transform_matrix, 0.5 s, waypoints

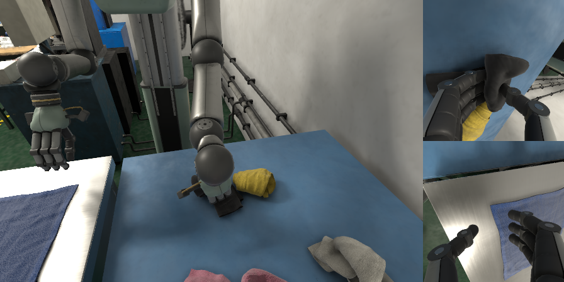R 524 -126 982, 37 6 -93, 92 14 37, 50, tips 0 -35 145, 23 32 146, 0 33 147, -23 33 146. L 510 280 885, -52 -5 -85, -75 -46 48, 20, tips 0 18 144, 23 -17 146, 0 -20 147, -23 -18 146. Base. Camera 931 307 1378, -78 -5 -62, -5 100 -2
right matrix: -0.156 0.917 0.367 0.524 0.988 0.144 0.061 -0.126 0.003 0.372 -0.928 0.982; gripper: 0.050; thumb: 0.000 -0.035 0.145; index: 0.023 0.032 0.146; middle: 0.000 0.033 0.147; ring: -0.023 0.033 0.146
left matrix: 0.415 -0.746 -0.521 0.510 -0.887 -0.460 -0.048 0.280 -0.204 0.482 -0.852 0.885; gripper: 0.020; thumb: 0.000 0.018 0.144; index: 0.023 -0.017 0.146; middle: 0.000 -0.020 0.147; ring: -0.023 -0.018 0.146
base: 0.000 0.000 0.000

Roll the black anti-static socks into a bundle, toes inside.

right matrix: -0.156 0.917 0.366 0.525 0.988 0.144 0.061 -0.126 0.003 0.371 -0.929 0.981; index: 0.023 0.033 0.146; middle: 0.000 0.033 0.146
left matrix: 0.460 -0.850 -0.256 0.543 -0.882 -0.471 -0.021 0.297 -0.103 0.235 -0.967 0.881; gripper: 0.053; thumb: 0.000 0.035 0.145; index: 0.023 -0.034 0.146; middle: 0.000 -0.034 0.147; ring: -0.023 -0.035 0.147
